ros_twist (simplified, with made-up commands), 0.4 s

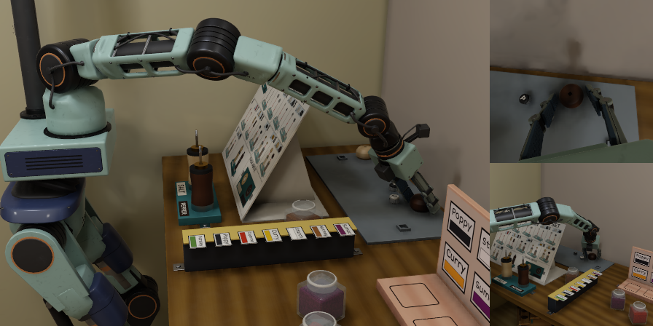R 803 -145 34, 55 22 -81, 39 -92 1, 67. Base. Camera 235 -1287 599, 13 92 -36, 99 -14 -1

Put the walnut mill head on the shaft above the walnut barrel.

twist: {linear: {x: 0.000, y: -0.001, z: -0.002}, angular: {x: 0.00, y: 0.00, z: 0.00}}
gripper: {position: 0.046}
cmd_vel: {linear: {x: 0.000, y: 0.000}, angular: {z: 0.000}}
